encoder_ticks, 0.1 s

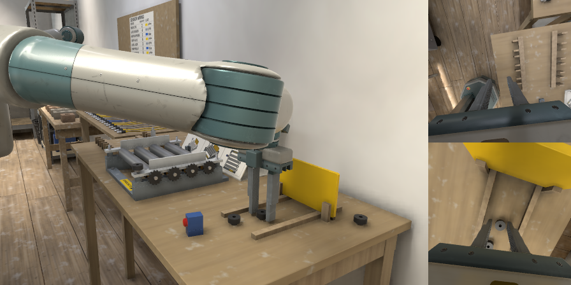R joints 75 65 -84 104 -98 83 40, 561 -430 18, 1 0 -100, -3 -100 0, 43. L joints 101 76 -89 121 -82 99 -55, 464 433 194, 0 0 -100, 98 -18 0, 43. Torso joints 675. Base. Camera -27 -907 375, 65 72 -24, 74 -67 1
2901,2787,1089,3226,929,2997,2506,43,3202,2912,1034,3422,1118,3169,1422,43,675,0,0,2048

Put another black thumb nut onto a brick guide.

2901,2787,1089,3225,929,2998,2504,16,3202,2912,1034,3422,1118,3169,1422,43,675,0,0,2048
